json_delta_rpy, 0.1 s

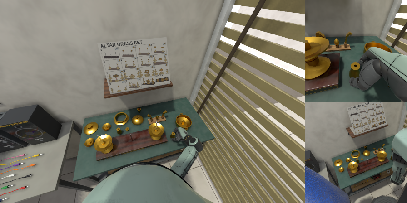R 483 -278 33, 22 45 -87, 89 -45 0, 20, tips 19 28 148, 20 82 150, 8 53 83, -13 48 74. Base. Head -12 46. Camera 109 -18 902, 67 -15 -72, -21 -98 0

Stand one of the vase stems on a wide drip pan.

{"arm": {"position": {"x": 1.5, "y": 2.2, "z": 14.2}, "rotation": {"roll": 0.0, "pitch": 0.0, "yaw": -0.3}, "grip": 0.05, "middle": {"middle_x": 0.0, "middle_y": 0.1, "middle_z": -1.3}, "ring": {"ring_x": 0.0, "ring_y": 0.5, "ring_z": -1.1}}}
